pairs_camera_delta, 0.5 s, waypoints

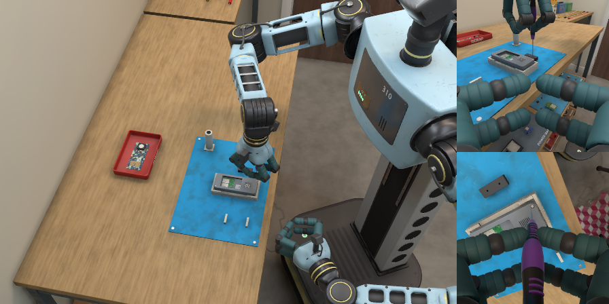R 63 53 1295, -1 64 77, 79 48 -39, 3, tips 18 -10 107, 19 9 107, -19 5 109, -19 -4 109. L 147 169 1213, -42 -64 65, 91 -33 26, 3, tips 19 10 109, 19 -10 109, -19 -10 109, -19 10 109. Base. Camera 1135, 0 -62 -79

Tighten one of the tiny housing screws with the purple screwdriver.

R: position x=+22 y=-2 z=-2 rotation rx=-0.2 ry=-44.4 rz=-57.4 grip=-3 thumb thumb_x=-1 thumb_y=+10 thumb_z=-7 index index_x=+9 index_y=-15 index_z=-14 middle middle_x=+0 middle_y=-18 middle_z=-16 ring ring_x=+0 ring_y=+18 ring_z=-17 | L: grip=-1 thumb thumb_x=+0 thumb_y=+0 thumb_z=-1 index index_x=+0 index_y=+0 index_z=+0 middle middle_x=+0 middle_y=+0 middle_z=+0 ring ring_x=+0 ring_y=-1 ring_z=+0
